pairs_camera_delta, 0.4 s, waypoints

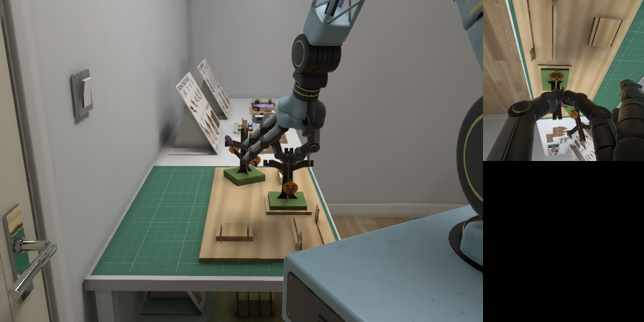R 120 -11 1121, -14 79 60, -99 -12 -8, 0, tips 0 -11 174, 30 108 170, 0 8 177, -30 109 170. Camera 538, 0 -95 -32

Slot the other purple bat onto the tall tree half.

position x=-42 y=-29 z=+56 rotation rx=-0.3 ry=-0.4 rz=-0.2 grip=+1 thumb thumb_x=+0 thumb_y=+18 thumb_z=-9 index index_x=+0 index_y=-6 index_z=+3 middle middle_x=+0 middle_y=-29 middle_z=-16 ring ring_x=+0 ring_y=-6 ring_z=+3
